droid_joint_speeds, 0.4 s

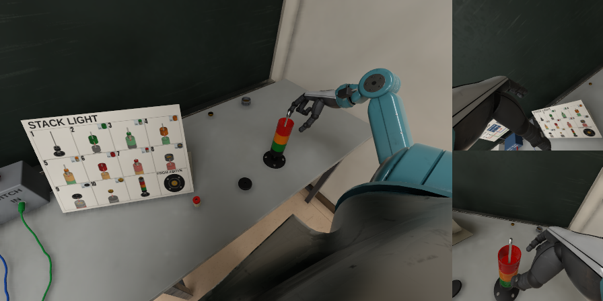R joints -10 40 55 108 73 -87 11, 355 -519 194, 17 47 -87, 94 -35 0, 40, tips 15 9 125, 15 84 125, 7 44 67. L joints 158 -22 -67 18 79 -110 42, 398 -68 701, 12 0 -99, -99 0 -12, 96, tips 15 12 123, 21 -106 124, 4 -106 125. Torso joints 327. Base. Camera 123 -48 580, 52 -41 -75, -61 -79 0

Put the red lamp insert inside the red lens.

[0.16, 0.24, -0.16, 0.21, 0.23, -0.16, 0.25, 0.55, 0.000, 0.000, 0.000, 0.000, 0.000, 0.000, 0.000, 0.000, 0.007, 0.00, -0.01, 0.00, -0.02, 0.00, 0.00, -0.01, 0.00, 0.000, 0.000, 0.000, 0.000, 0.000, 0.000, 0.000, 0.000, 0.000, 0.000, 0.000, 0.000, 0.000]
